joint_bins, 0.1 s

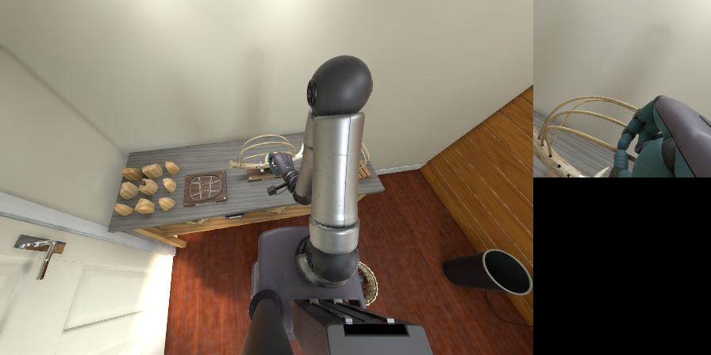R joints -8 40 0 145 163 78 -167, 441 138 232, 48 38 -79, 81 16 57, 0, tips 18 36 106, 19 51 108, 7 44 67, -10 41 60, -22 41 54. Torso joints 796. Base. Head 0 60. Camera 8 154 865, 50 0 -87, 0 -100 0

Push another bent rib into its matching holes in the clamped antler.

126 128 126 128 128 128 129 0 128 128 128 128 128 128 128 128 128 128 128 128 128 128 128 128 128 128 128 128 128
